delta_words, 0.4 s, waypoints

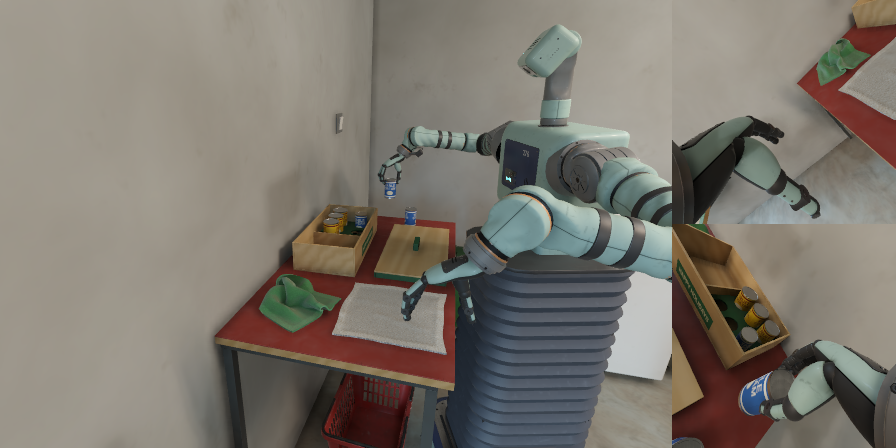R 218 375 1527, 1 100 1, -100 1 -4, 39, tips 13 11 105, 17 62 105, 3 64 105. L 165 351 533, 0 100 0, 98 0 -19, 81, tips 13 10 103, 18 -89 104, 3 -90 105. Base. Camera 564, 0 34 94, 100 0 0

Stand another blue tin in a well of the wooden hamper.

R left 97 up 3 near 109 cw 6 tipleft 1 close 15t502529493i499482495m500489497 L left 1 down 1 tipaway 0 B500500500
